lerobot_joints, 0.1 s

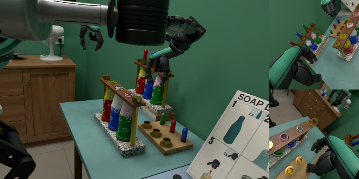R joints 95 42 -93 66 128 -79 -77, 552 -193 236, -2 0 -100, -11 99 0, 39, tips 15 20 124, 24 73 126, 6 74 125, -10 40 66, -21 39 60. L joints 119 66 -107 116 94 -54 12, 479 170 305, 1 0 -100, -77 64 -1, 39, tips 15 -20 125, 24 -74 125, 6 -74 125, -10 -41 66, -22 -39 59. Torso joints 297. Base. Camera -1 -697 435, 63 71 -31, 76 -64 9
{"right_j1.pos": 95.4, "right_j2.pos": 42.5, "right_j3.pos": -93.1, "right_j4.pos": 65.7, "right_j5.pos": 127.8, "right_j6.pos": -79.0, "right_j7.pos": -76.8, "right_grip.pos": 41, "right_thumb_x.pos": 15.1, "right_thumb_y.pos": 19.7, "right_thumb_z.pos": 124.4, "right_index_x.pos": 23.5, "right_index_y.pos": 73.5, "right_index_z.pos": 125.7, "right_middle_x.pos": 6.3, "right_middle_y.pos": 73.8, "right_middle_z.pos": 125.0, "right_ring_x.pos": -9.7, "right_ring_y.pos": 40.2, "right_ring_z.pos": 66.2, "right_little_x.pos": -21.4, "right_little_y.pos": 38.8, "right_little_z.pos": 59.6, "left_j1.pos": 119.2, "left_j2.pos": 65.9, "left_j3.pos": -107.4, "left_j4.pos": 116.4, "left_j5.pos": 93.7, "left_j6.pos": -53.7, "left_j7.pos": 11.6, "left_grip.pos": 41, "left_thumb_x.pos": 14.9, "left_thumb_y.pos": -19.7, "left_thumb_z.pos": 124.6, "left_index_x.pos": 24.0, "left_index_y.pos": -74.0, "left_index_z.pos": 125.4, "left_middle_x.pos": 5.9, "left_middle_y.pos": -73.8, "left_middle_z.pos": 125.4, "left_ring_x.pos": -9.8, "left_ring_y.pos": -40.6, "left_ring_z.pos": 66.0, "left_little_x.pos": -21.5, "left_little_y.pos": -39.5, "left_little_z.pos": 59.4, "t1.pos": 296.7, "forward.pos": 0.0, "left.pos": 0.0, "turn_left.pos": 0.0}

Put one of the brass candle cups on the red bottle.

{"right_j1.pos": 95.4, "right_j2.pos": 42.9, "right_j3.pos": -93.1, "right_j4.pos": 66.3, "right_j5.pos": 127.8, "right_j6.pos": -78.9, "right_j7.pos": -76.7, "right_grip.pos": 41, "right_thumb_x.pos": 14.4, "right_thumb_y.pos": 19.1, "right_thumb_z.pos": 124.4, "right_index_x.pos": 23.5, "right_index_y.pos": 73.4, "right_index_z.pos": 125.7, "right_middle_x.pos": 6.3, "right_middle_y.pos": 73.7, "right_middle_z.pos": 125.0, "right_ring_x.pos": -9.8, "right_ring_y.pos": 40.3, "right_ring_z.pos": 66.4, "right_little_x.pos": -21.2, "right_little_y.pos": 38.8, "right_little_z.pos": 59.6, "left_j1.pos": 119.3, "left_j2.pos": 65.8, "left_j3.pos": -107.4, "left_j4.pos": 116.6, "left_j5.pos": 93.6, "left_j6.pos": -53.8, "left_j7.pos": 11.8, "left_grip.pos": 41, "left_thumb_x.pos": 14.5, "left_thumb_y.pos": -19.2, "left_thumb_z.pos": 124.6, "left_index_x.pos": 24.0, "left_index_y.pos": -74.1, "left_index_z.pos": 125.6, "left_middle_x.pos": 5.6, "left_middle_y.pos": -73.7, "left_middle_z.pos": 125.4, "left_ring_x.pos": -9.8, "left_ring_y.pos": -40.6, "left_ring_z.pos": 66.2, "left_little_x.pos": -21.3, "left_little_y.pos": -39.4, "left_little_z.pos": 59.1, "t1.pos": 296.7, "forward.pos": 6.9, "left.pos": -1.0, "turn_left.pos": 3.4}
